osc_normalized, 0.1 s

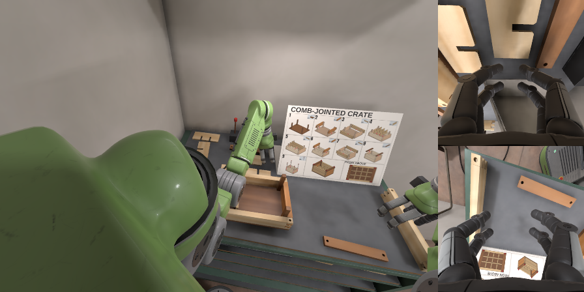R 652 -41 135, 0 0 -100, -89 46 0, 69, tips 18 -42 146, 18 42 146, -18 42 147, -18 -42 147. L 575 398 47, 22 -21 -95, 70 71 0, 26, tips 19 21 147, 18 -21 146, -18 -21 146, -18 21 147. Base. Head 56 44. Camera 81 70 649, 40 60 -70, 83 -56 0

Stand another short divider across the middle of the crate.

[0.000, 0.000, 0.000, 0.000, 0.000, 0.000, -0.08, 0.000, 0.000, 0.000, 0.000, 0.000, 0.000, 0.000, 0.000, 0.000, 0.000, 0.000, 0.000, -0.002, 0.001, -0.025, 0.000, 0.004, -0.003, 0.59, 0.000, 0.000, 0.000, 0.000, 0.000, 0.000, 0.000, 0.000, 0.000, 0.000, 0.000, 0.000, 0.000, 0.000, 0.000, 0.000, 0.000]
